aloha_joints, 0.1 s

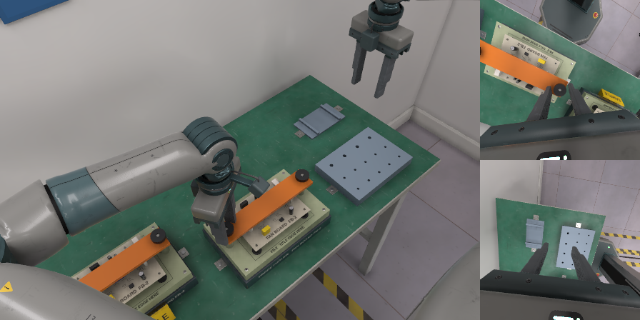R joints 107 57 -99 109 -80 92 -42, 561 -335 202, 0 0 -100, -100 -7 0, 60. L joints 104 38 -104 127 96 -79 -54, 470 148 133, 0 0 -100, -62 78 0, 43. Torso joints 659. Base. Camera 106 295 819, 56 -31 -77, -56 -83 -7
[1.811, 0.663, -1.810, 2.220, 1.668, -1.386, -0.945, 0.33, 1.866, 0.987, -1.727, 1.899, -1.390, 1.602, -0.739, 0.47, 0.659, 0.000, 0.000, 0.000]

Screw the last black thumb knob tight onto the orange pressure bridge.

[1.824, 0.660, -1.828, 2.219, 1.671, -1.370, -0.297, 0.33, 1.864, 0.987, -1.728, 1.900, -1.392, 1.600, -0.739, 0.47, 0.660, 0.000, 0.000, 0.000]
